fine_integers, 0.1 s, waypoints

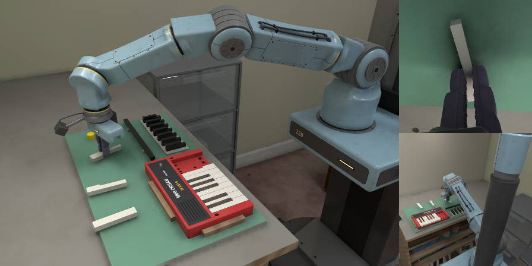R 739 -169 35, 0 0 -100, -32 95 0, 7. Base. Camera 855 626 514, -39 -78 -49, -90 44 0
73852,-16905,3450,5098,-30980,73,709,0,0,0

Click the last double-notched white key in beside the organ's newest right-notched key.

73854,-16909,4249,5052,-30996,88,9,-1,-38,0
